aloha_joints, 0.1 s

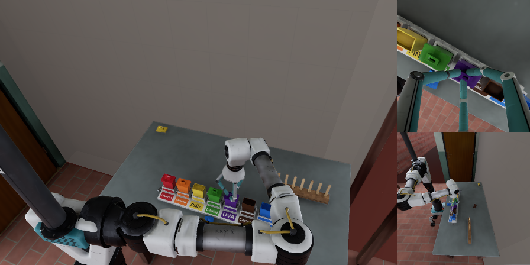R joints 93 91 -97 114 -89 82 -57, 372 -402 108, 2 8 -100, -18 -98 -8, 12, tips 0 -12 198, 11 6 198, -11 6 198. Torso joints 382. Base. Camera -283 -494 1131, 68 21 -70, 21 -97 -8
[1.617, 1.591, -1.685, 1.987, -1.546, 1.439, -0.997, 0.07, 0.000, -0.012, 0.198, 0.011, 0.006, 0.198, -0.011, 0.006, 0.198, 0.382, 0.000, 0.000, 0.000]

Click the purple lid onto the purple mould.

[1.615, 1.593, -1.685, 1.986, -1.546, 1.438, -0.999, 0.03, 0.000, -0.012, 0.198, 0.010, 0.005, 0.197, -0.009, 0.005, 0.197, 0.382, 0.000, 0.000, 0.000]
